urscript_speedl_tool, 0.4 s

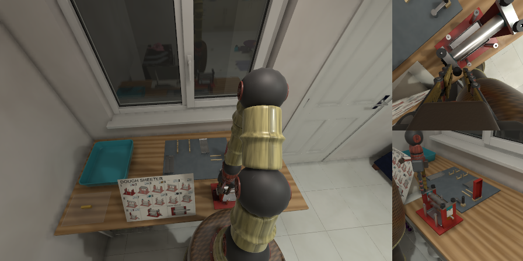R 161 910 358, 0 100 0, 86 0 -50, 31. Base. Camera 1093, 0 74 67, 100 0 0

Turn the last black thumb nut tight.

speedl(in_tool([0.001, 0.000, 0.003, 0.01, -0.01, -0.54]), a=5)
rq_move(196)
set_base([0.000, 0.000, 0.000])
